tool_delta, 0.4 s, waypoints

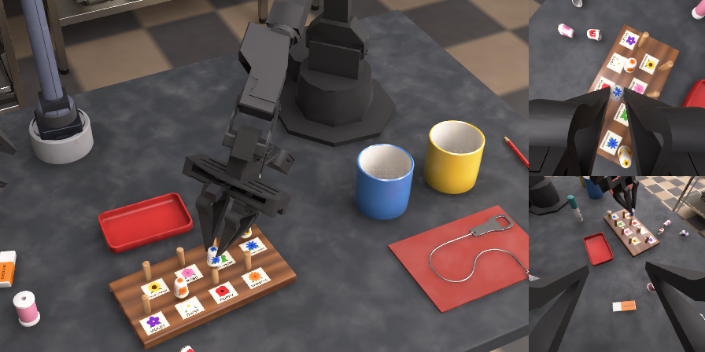R -348 720 828, 75 66 1, 5 -3 -100, 66. L -69 825 783, -28 87 -40, -81 0 58, 16. Camera 907, 0 67 75, 100 1 0

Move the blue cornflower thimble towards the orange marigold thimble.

R500500500500500500500 L496500507499501500497
